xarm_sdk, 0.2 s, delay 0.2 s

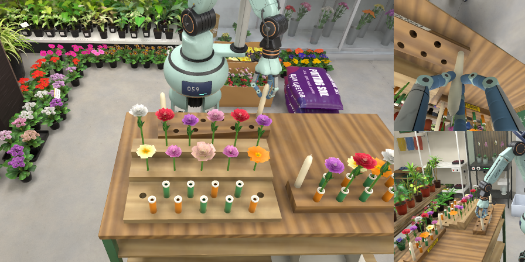R 351 249 161, 17 3 -98, 2 100 4, 13, tips 0 -17 146, 7 7 142, -14 10 146. Base. Camera 1262 -60 820, -73 4 -69, 3 100 3
arm.set_servo_cartesian([351.1, 248.8, 160.8, 177.8, 9.7, 178.7])
arm.set_gripper_position(78)
arm.move_thumb(0.0, -16.9, 145.9)
arm.move_index(6.8, 7.2, 142.0)
arm.move_middle(-13.6, 10.0, 146.5)
base.move(0.0, 0.0, 0.0)

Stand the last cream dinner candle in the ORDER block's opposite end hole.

arm.set_servo_cartesian([350.0, 248.5, 149.6, 177.9, 9.5, 178.7])
arm.set_gripper_position(3)
arm.move_thumb(0.5, -1.1, 138.4)
arm.move_index(-4.3, -2.7, 135.6)
arm.move_middle(6.0, -3.5, 133.7)
